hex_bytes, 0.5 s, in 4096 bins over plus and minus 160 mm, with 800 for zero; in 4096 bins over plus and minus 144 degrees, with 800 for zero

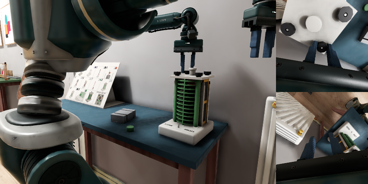R 356 -18 518, 0 100 0, -97 0 -25, 35. L 205 41 734, 0 100 0, -92 0 39, 26. Base. Camera 285, 0 18 98, 100 0 0

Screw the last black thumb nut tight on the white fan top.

800800800800800800AD880180A801802805942D56800800800
